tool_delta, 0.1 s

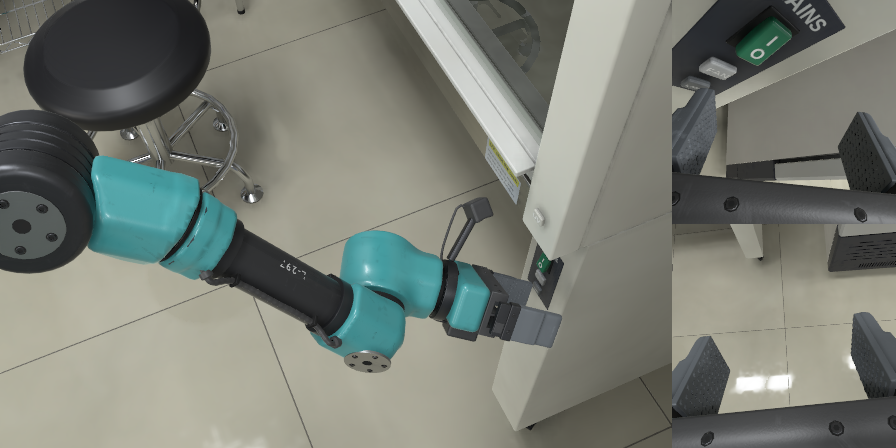R -251 660 85, 71 64 30, 43 -6 -90, 94. L 165 818 392, 94 31 -13, 11 -66 -74, 94. Camera 1444, -6 84 54, 100 8 0

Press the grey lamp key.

R500500500 L490491504500500500500
